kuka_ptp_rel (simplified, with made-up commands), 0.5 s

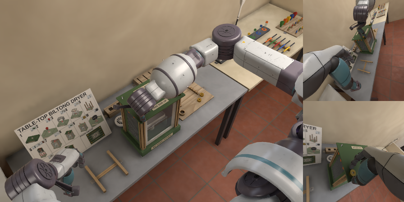R joints 96 8 -99 99 60 -109 134, 605 124 300, 0 -1 -100, 71 -71 0, 12, tips 9 35 153, 36 78 155, 9 56 87. L joints 55 105 -50 114 122 -54 -41, 458 520 439, 0 0 -100, -70 71 0, 77, tips 21 -9 154, 30 -106 155, 6 -107 154. Torso joints 563. Base. Camera 11 572 1241, 50 -43 -75, -65 -76 0

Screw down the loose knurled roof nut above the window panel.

R: GRIP(0.0)
R: SET_thumb({thumb_x 10.3, thumb_y 9.5, thumb_z -0.4})
R: SET_index({index_x -5.9, index_y -11.4, index_z -2.6})
